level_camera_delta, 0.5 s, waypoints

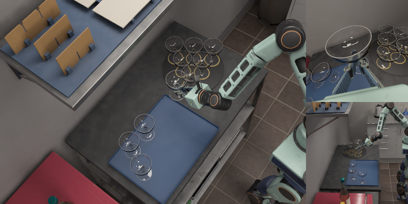R -20 1425 834, -59 58 56, 69 0 73, 8. Camera 1623, -8 88 48, 100 9 0

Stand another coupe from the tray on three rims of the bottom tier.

R522487696501521500497
